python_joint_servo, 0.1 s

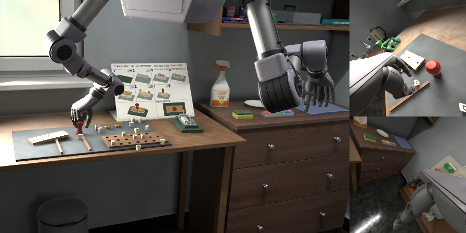R joints -19 28 129 16 -71 18, 385 -348 1072, 0 0 -100, 100 0 0, 96, tips 15 -12 123, 26 105 124, 5 106 125, -16 106 122, -40 102 103. L joints -39 24 101 4 -95 155, 58 480 875, 0 0 -100, 83 -56 0, 13, tips 15 -27 124, 22 -66 125, 5 -44 74, -11 -40 66, -27 -38 59. Torso joints 668. Base. Camera -994 -751 1413, 78 56 -29, 60 -80 6
right.servo_j([-0.326, 0.489, 2.259, 0.283, -1.244, 0.320])
right.gripper.move(0.096)
right.move_thumb(0.015, -0.012, 0.123)
right.move_index(0.026, 0.105, 0.124)
right.move_middle(0.005, 0.106, 0.125)
right.move_ring(-0.016, 0.106, 0.122)
right.move_little(-0.040, 0.102, 0.103)
left.servo_j([-0.683, 0.420, 1.766, 0.079, -1.649, 2.707])
left.gripper.move(0.013)
left.move_thumb(0.015, -0.027, 0.124)
left.move_index(0.022, -0.066, 0.125)
left.move_middle(0.005, -0.044, 0.074)
left.move_ring(-0.011, -0.040, 0.066)
left.move_little(-0.027, -0.038, 0.059)
torso.move(0.668)
base.move(0.000, 0.000, 0.000)

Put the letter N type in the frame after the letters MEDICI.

left.servo_j([-0.656, 0.395, 1.709, 0.051, -1.617, 2.690])
